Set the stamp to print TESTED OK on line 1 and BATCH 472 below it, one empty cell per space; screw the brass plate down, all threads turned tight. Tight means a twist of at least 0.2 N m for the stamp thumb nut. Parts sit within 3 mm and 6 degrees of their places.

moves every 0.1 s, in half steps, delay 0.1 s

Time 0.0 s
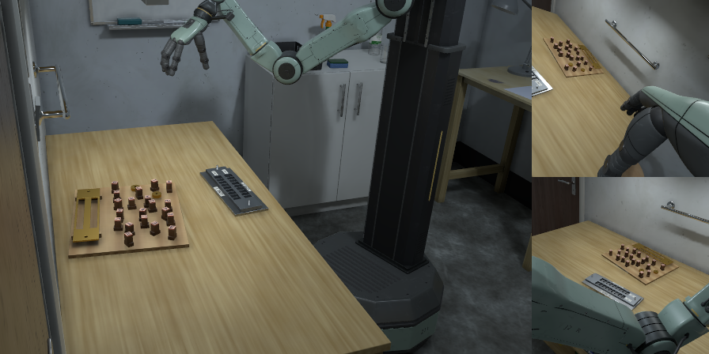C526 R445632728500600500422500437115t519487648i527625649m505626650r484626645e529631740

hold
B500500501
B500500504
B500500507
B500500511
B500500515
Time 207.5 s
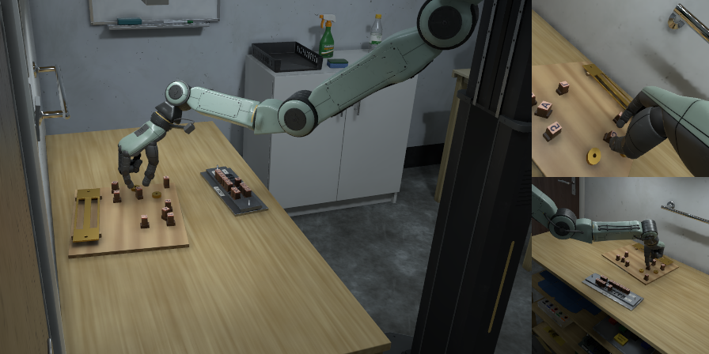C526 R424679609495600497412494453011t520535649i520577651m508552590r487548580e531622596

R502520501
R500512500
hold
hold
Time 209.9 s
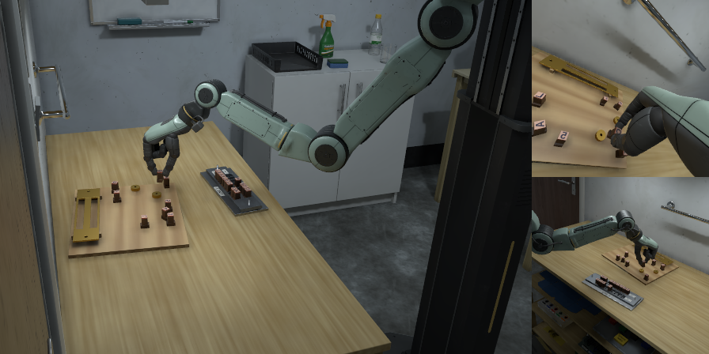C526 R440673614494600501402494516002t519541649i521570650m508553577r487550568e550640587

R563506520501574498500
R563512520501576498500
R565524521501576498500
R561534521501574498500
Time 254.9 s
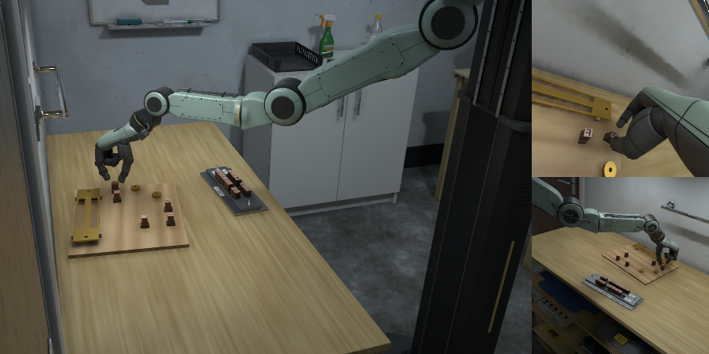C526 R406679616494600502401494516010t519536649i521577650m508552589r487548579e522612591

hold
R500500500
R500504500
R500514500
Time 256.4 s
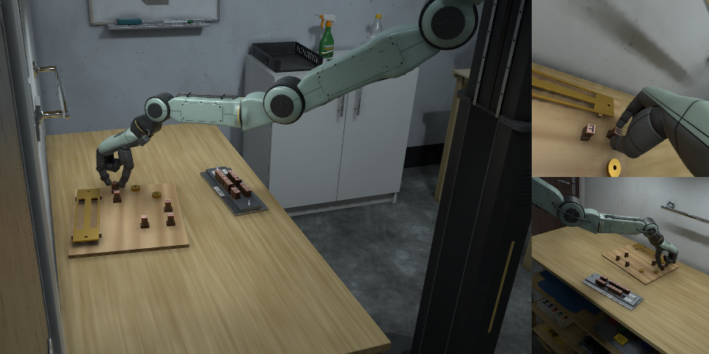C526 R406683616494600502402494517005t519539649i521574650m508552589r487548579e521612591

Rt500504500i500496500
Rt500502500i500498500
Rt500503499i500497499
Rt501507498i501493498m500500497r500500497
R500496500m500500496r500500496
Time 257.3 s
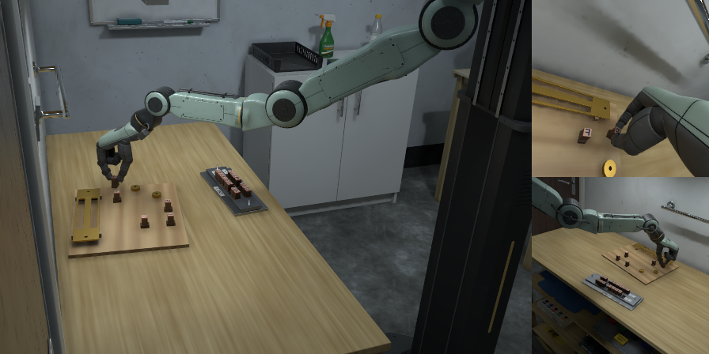C526 R407678616494600502402494521001t520542649i521571650m508552584r487548575e522614591

R534472510500534500500m500500496r500501497
R546478514500544500500m500500496r500501497
R565490521499558497500
R579504526499568497500m500500497r500501497
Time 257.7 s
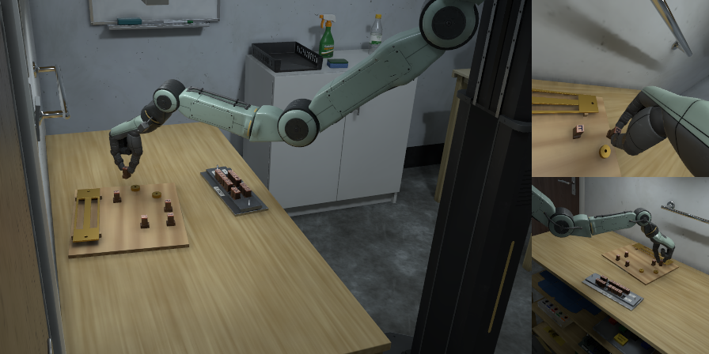C526 R416673619494600503413494549001t520542649i521571650m508552579r487549571e530624586

R584514529501572498500
R573530524501564498500m500501498r500501498
R543546514501544498500
R517548507502524497500m500501499r499502499
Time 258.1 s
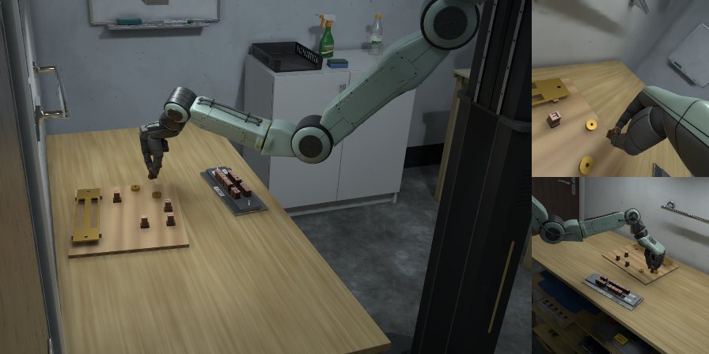C526 R432677625496600504446494584001t520542649i521571650m508553577r487550568e538633582

R503532502502510497500
R500516500
R501508498500500500500
hold
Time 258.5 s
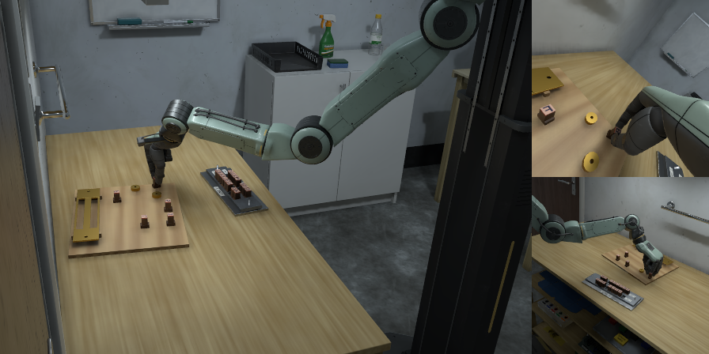C526 R433683626497600506452494587002t520542649i521571650m508554576r486552567e538633581

R500502500
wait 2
Rt501506498i501494498
Rt500502499i500498499
Rt500499500i500501500
hold
Rt500499500i500501500
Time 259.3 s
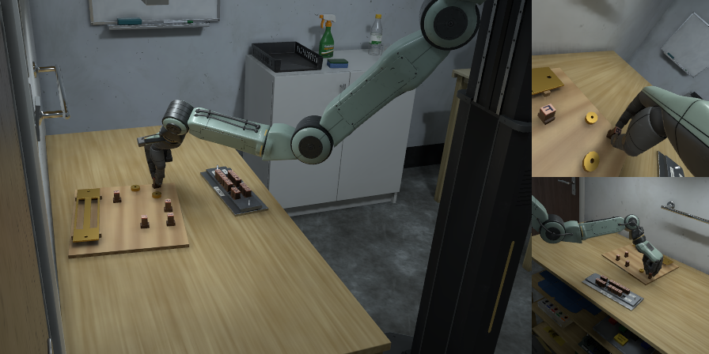C526 R434684626497600505452494587004t519540649i521572650m508554576r486552567e538633581

Rt500499500i500501500
Rt500497500i499503500
Rt500495500i499504500m500500502r500499503
Rt500496500m500497505r500499506
Rm500499508r500499506
R500498500m500500505r500499506
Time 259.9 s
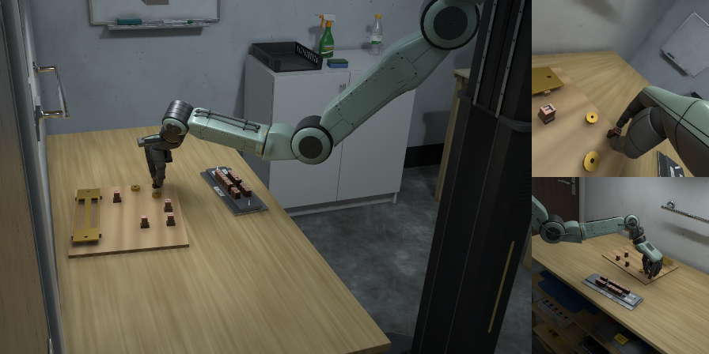C526 R434684626497600505452494587010t519536649i521576650m508553578r486551570e538633581

R500488500500496500500m500500503r501499505
R500474500502488501500m499500503r501498505
R501474498502468501500r501498504
R503484499502448501500m500500503
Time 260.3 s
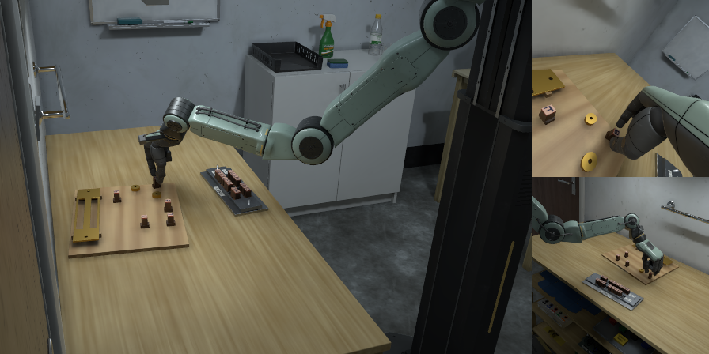C526 R433681626497600506448493585010t519535649i521577650m508552584r487550577e539633581

R503490502502440501500m500500503
R501490503501438503500
R499490502501440503500m500500503
R502492501501442503500m500501502
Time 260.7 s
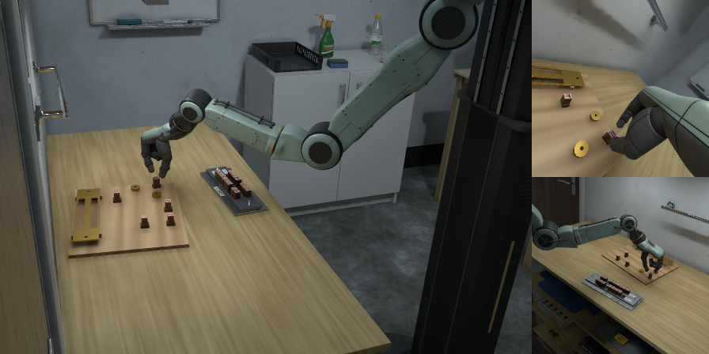C526 R434678626494600505418492556010t519535649i520577650m508552588r487548580e546638585

R502492501499440504500
R501494503499440504500
R499498504498442503500
R501504503498440503500
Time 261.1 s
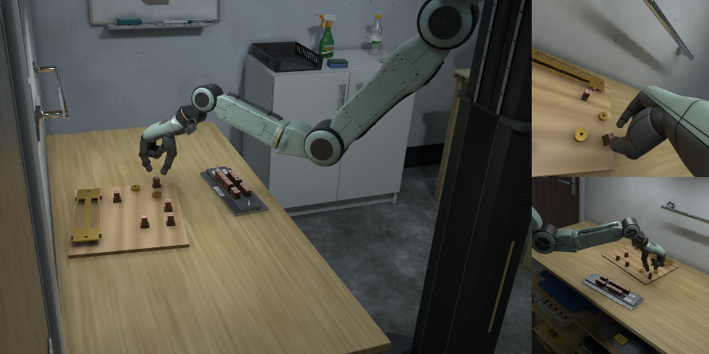C526 R434676626490599503402490515011t519535649i520577650m508552589r487548580e548638591

R501508503498438503500
R501510503498438503500
R499508502498446503500
R501508503497458501500
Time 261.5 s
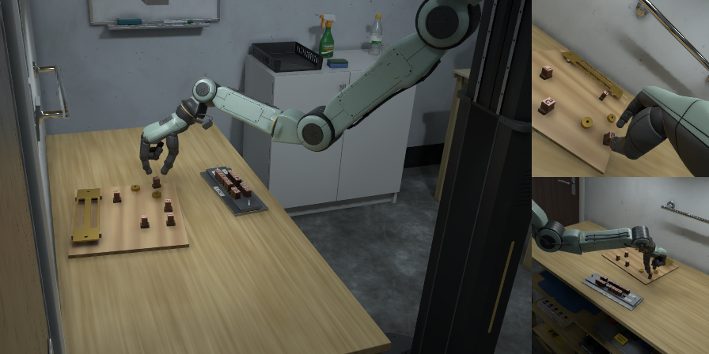C526 R434678626488599497406487469011t519535649i520577650m508553589r487548580e543631600

R502508501498474499500
R500506500
R501504498
hold
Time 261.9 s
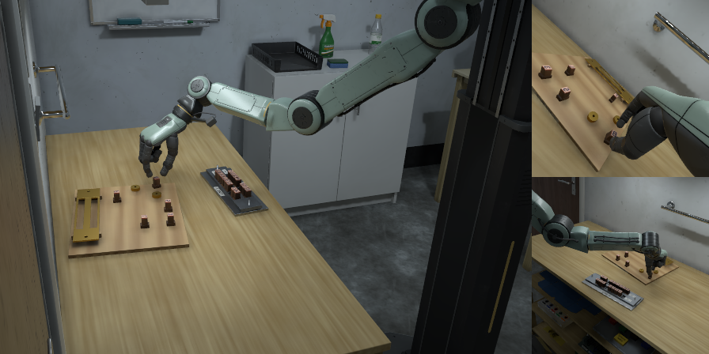C526 R433680626488599494414487450011t519535649i520577650m508553589r487548580e538624606

hold
hold
hold
R498510499499502502500
R498520499499504502500
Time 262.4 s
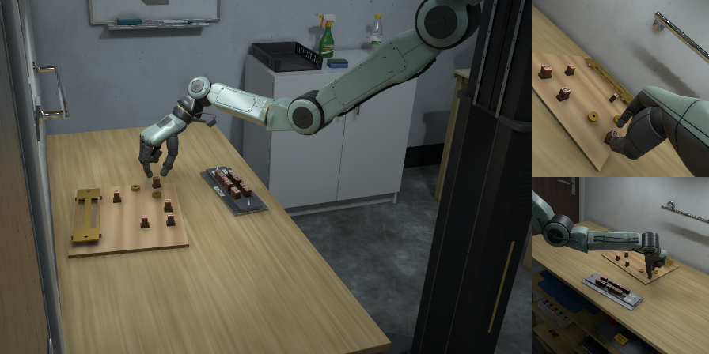C526 R433680626488599494414486450011t519535649i520577650m508553589r487548580e538624606

R498520499
R500512500
R500504500
hold
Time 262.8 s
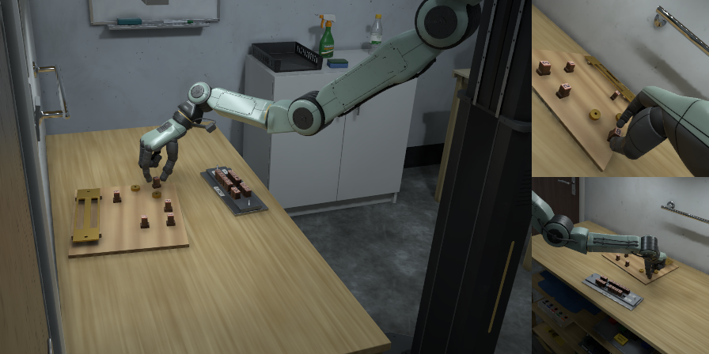C526 R433683626488599493413486452011t519535649i520577650m508553589r487548580e538624605

hold
Rt500504500i500496500
Rt501505500i501495500
Ri501494500
Rt500505500i501494500
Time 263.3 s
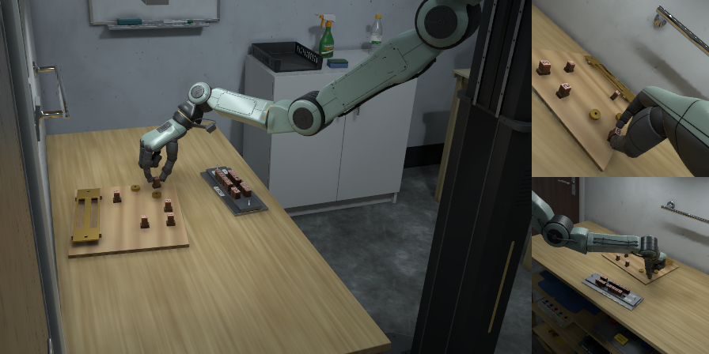C526 R433683626487599493413486452005t520539649i521573650m508553590r487548580e538624605

Rt500504500i501494500
Rt500502499i500497499
Rt501505498i501494498m500500498r500500498
Rt501508497i501493497m500499496r500500496
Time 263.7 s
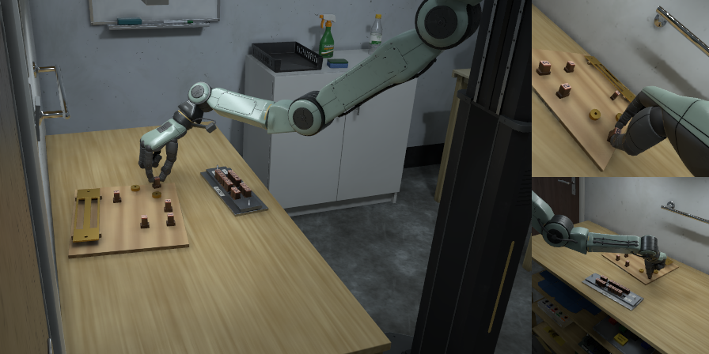C526 R433683626487599493413486452003t519540649i521571651m508553590r487548580e538624605

R500490500
R500472500498500499500t501509498i501492498m500500496r500500496
R513458506497500498500t501508498m500500496r500500497
R537448517496502499500m500500496r500500497
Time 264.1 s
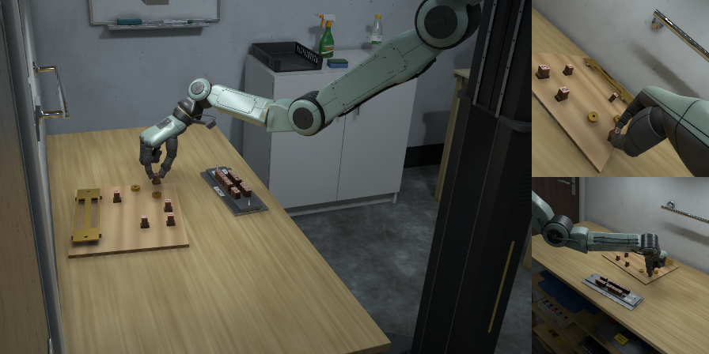C526 R433679626488599493413486452001t520541648i522570650m508552585r487548575e538624605

R563456528493506500500m500500496r500500497
R584472536491506499500
R595488541492506497500m500500496r500501497
R598496544492508497500
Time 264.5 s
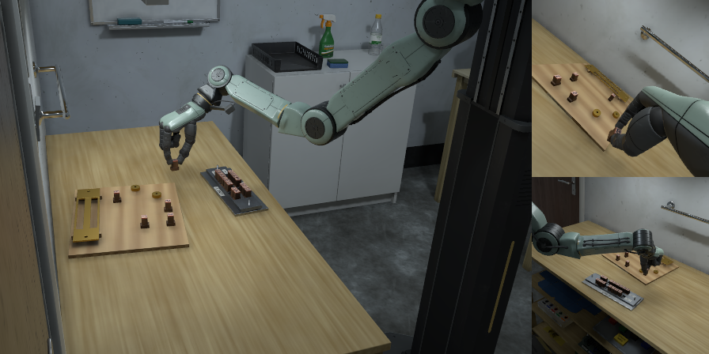C526 R448671633487599489412484456001t520541648i521570651m508552580r487548571e547631606

R600500545491508499500m500500497r500501497
R600504545491506499500
R598510544492506497500m500501498r499501498
R594518543492506497500
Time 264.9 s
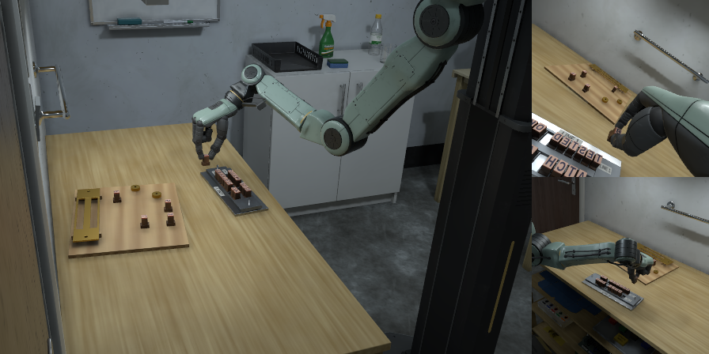C526 R470671642487598484409482462001t520541648i521570651m508552577r487550568e561639608

R576530534492504497500m500501499r499502499
R543542519494502498500
R516540508
R505524503
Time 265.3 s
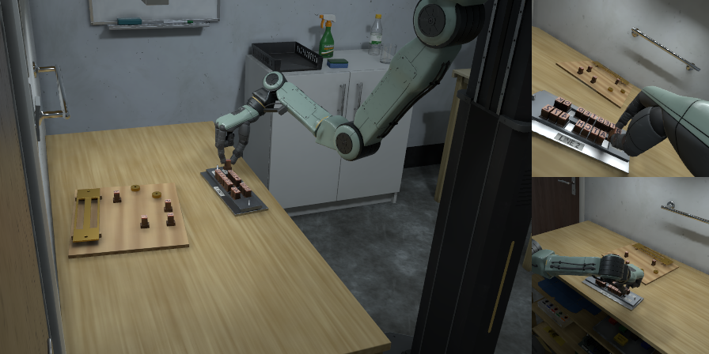C526 R483678648487597480408480466002t520541648i521570651m508554576r486552567e570642608

R502510501
hold
hold
hold
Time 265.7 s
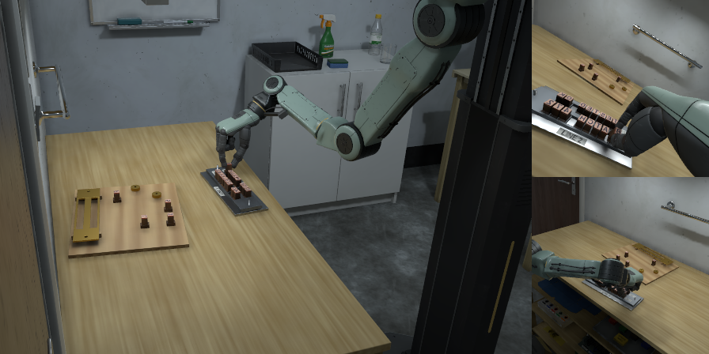C526 R483680648487597480408481466002t520541648i521570651m508554576r486552567e570643608

hold
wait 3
R501500496498504499500
R501502491498508499500
R502504494
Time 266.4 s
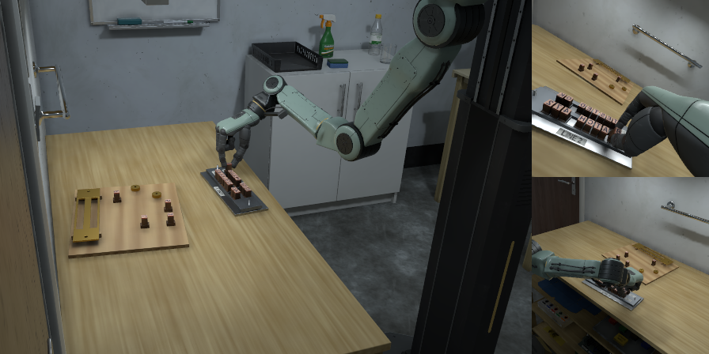C526 R483680648487597480408481467002t520541648i521570651m508554576r486552567e570643608

R501506498
R503506502
R503504502499500497500
R500502500503500492500
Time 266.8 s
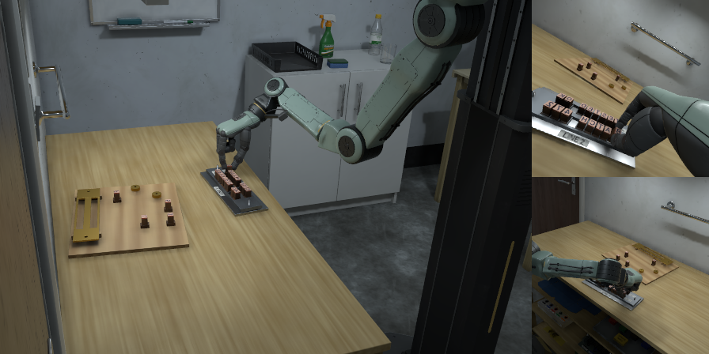C526 R484682647487597480407481469002t520541648i521570651m508554576r486552567e571644607

R497500498506498487500
R495502497507498486500
R492504497506500487500
R494502501506500492500
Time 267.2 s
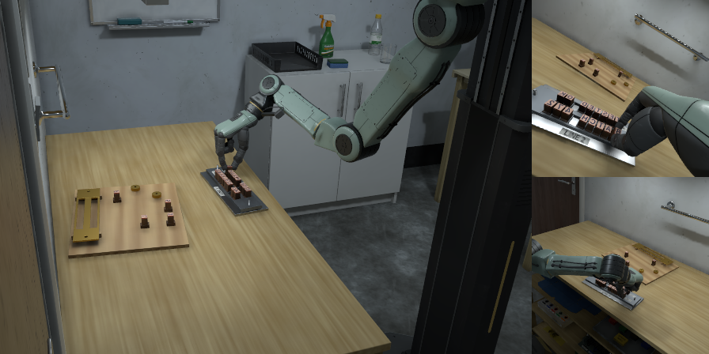C526 R484682647495598483406490468002t519541648i521570651m508554576r486552567e569643607

R498502503
R500502500508500503500
R502502494513500506500
R502504489516500508500
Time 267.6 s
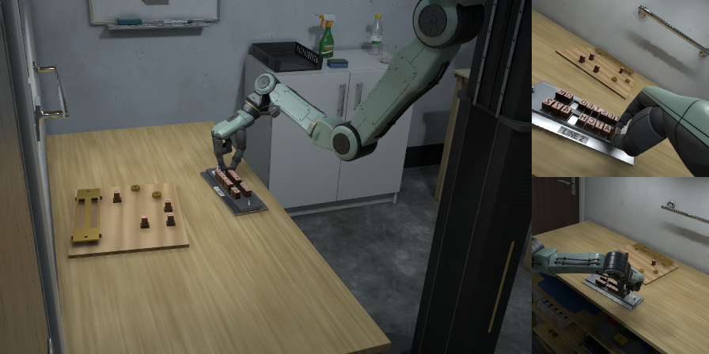C526 R483682648498599487406494468002t520541648i521570651m508554576r486552567e568643606

R502506489516500508500
hold
R501500498503500502500
hold
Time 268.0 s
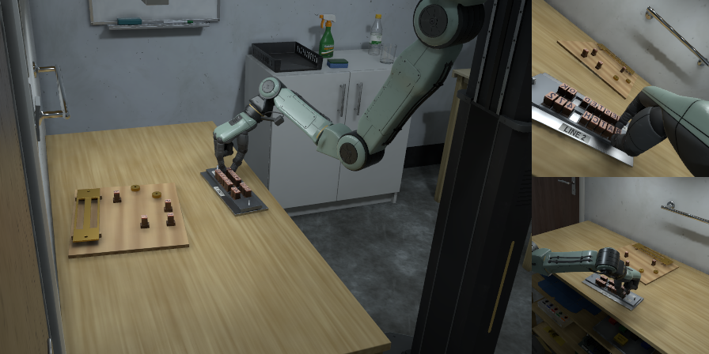C526 R483683646493600497406492467002t519541648i521570651m508554576r486552567e571646601

hold
R500502500t501505499i501494498
R501504498t500502499i500498499
Rt500499500i500501500
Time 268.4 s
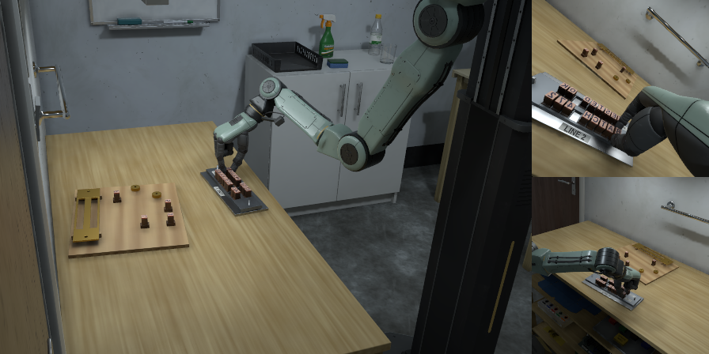C526 R483684646492600498406492467002t520541648i521570651m508554576r486552567e572646601

R500502500
Rt500499500i500501500
R502498501t500499500i500501500
R503490502t500497500i499503500
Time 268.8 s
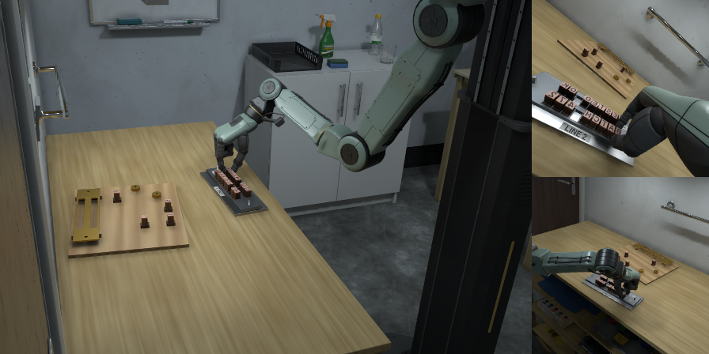C526 R483684646492600498406492467004t519539649i521572651m508554576r486552567e572646601

R504482501t500494500i499508500m500499503r500499504
R503478499t501492500i499509499m500500505r501497507
R498476499t500495500m500497507r501497509
R491472496t500498500i499503500m500499508r500498508
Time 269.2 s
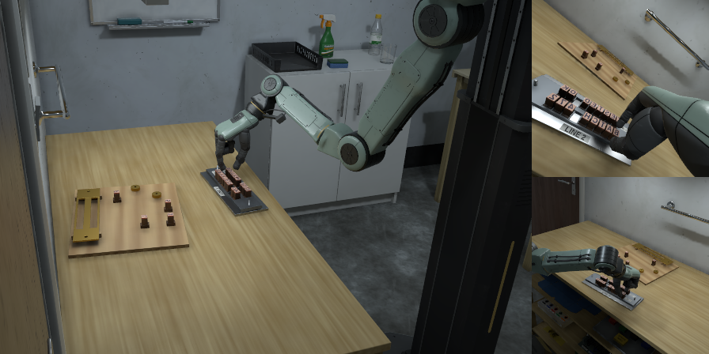C526 R484681646492600498406492467013t519534649i521578650m508553578r486550571e572646601

R487470491m500500505
R487480491i500499500m500501505r500500503
R488492492
hold
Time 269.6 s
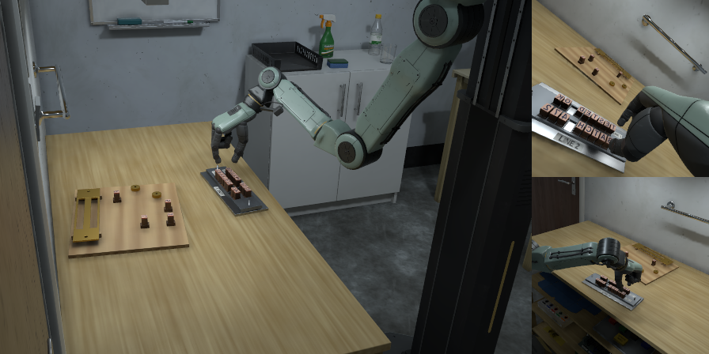C526 R482675645492600498406492467016t519532649i520582650m508552586r486548578e570645602

Rm499501502r500500501
R500500500
hold
Rm500500501
Rt500495501i500507501m500500505
Rt500482503i501518503m499506527
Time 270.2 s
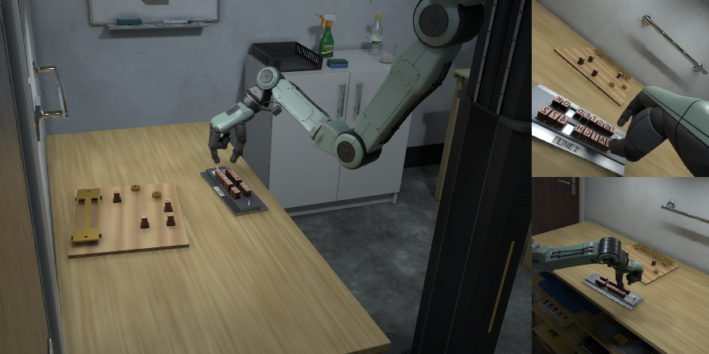C526 R481675644492600498406492467016t519532649i520581650m508553589r487548580e569645602

Rt500468502i504530502m498533552
Rt501466499i508536498m498560553
Rt500472496i507523498m501557533
Ri507514497m503536509
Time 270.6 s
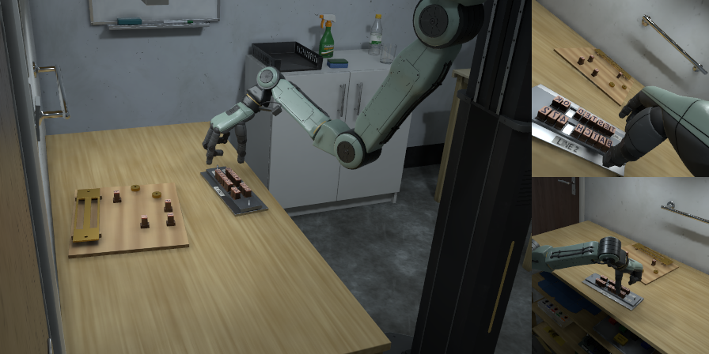C526 R481675644492600498406492467075t519502651i524611652m505581641r487548580e569645602

Rm502521500
Ri502503499
R500498500t500501500i500497500m500498499
R500484500t500505501i500493500m500489499
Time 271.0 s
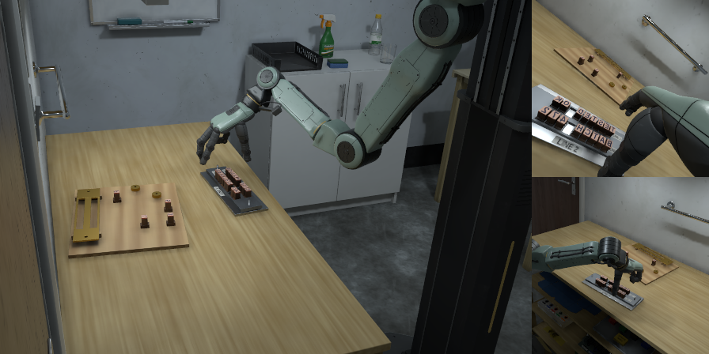C526 R481675644492600498406492467115t519487647i531625649m508623650r487548580e569645602

R498464499t500508501i500491500
R489442491t500510501i500490500m500491500
R473430480t500511500i500490500m500491500
R447442460t500511500i500489500m500490500
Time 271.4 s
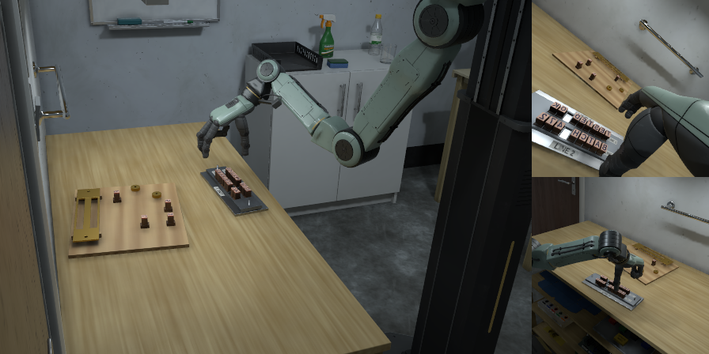C526 R480668644492600498406492467099t519495649i531615650m508612649r487548580e568644603

R425460443t500511500i500494500m500495500
R414478434t500505500i500494500m500495500
R412488430t500504500i500496500
R412492430t500504500
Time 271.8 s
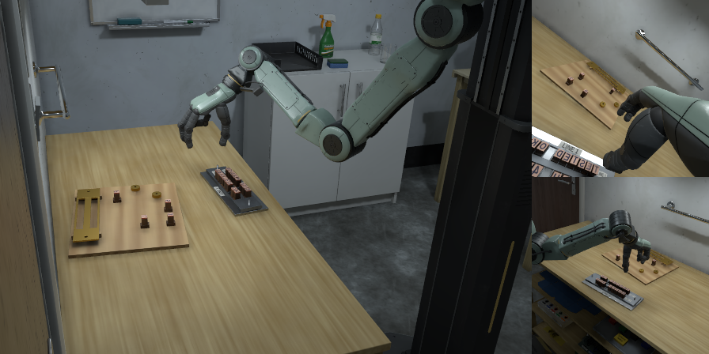C526 R465658632493600498406493467077t519508649i531605650m508603649r487548580e558640602

R413496433i500498500r500500499
R420498440t500501500r500501500
R432500447t500501500i500499500r500501500
R452500461r500500501
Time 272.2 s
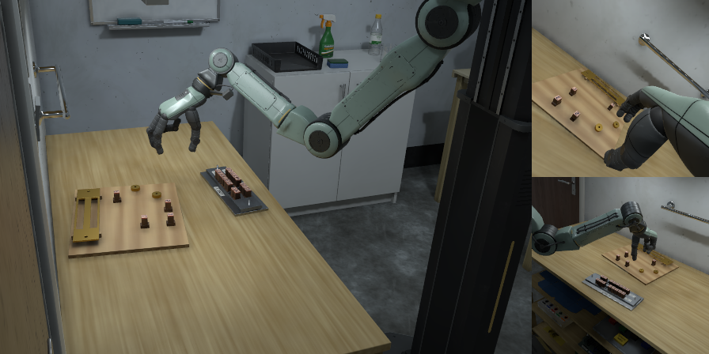C526 R447657618493600498406493467071t519511649i531601650m508601649r487548579e547635597

R469500475
R486502488r500499500
R495500497
hold
